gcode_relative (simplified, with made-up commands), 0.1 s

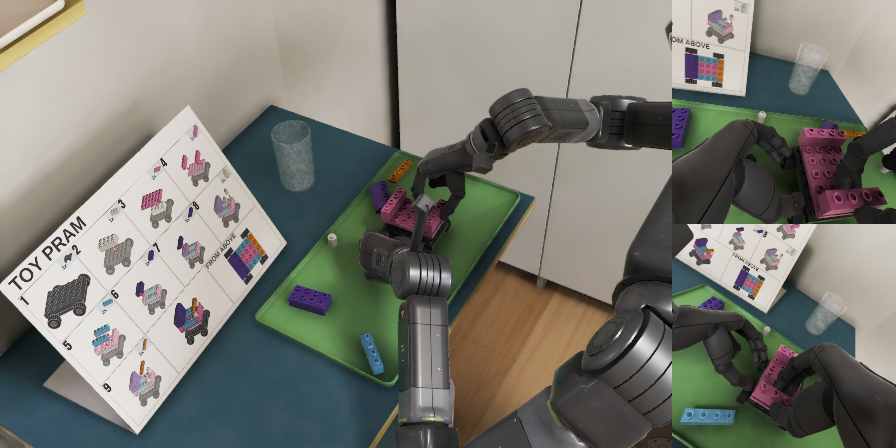R 436 -59 87, 0 18 -98, 99 14 3, 10, tips 15 33 124, 23 59 125, 6 58 125, -10 43 56, -22 42 51. L 473 -2 41, 10 -77 -64, -97 -21 11, 45, tips 16 -17 125, 24 -76 125, 6 -76 125, -10 -40 66, -21 -39 59. Base. Camera -26 767 1034, 44 -54 -71, -82 -57 -8

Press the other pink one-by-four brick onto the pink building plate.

T1 G91 G1 X0.0 Y-0.4 Z-1.0 A0.0 B0.0 C0.0 S0.0
T2 G91 G1 X0.0 Y0.0 Z0.0 A0.0 B0.0 C0.0 S46.9
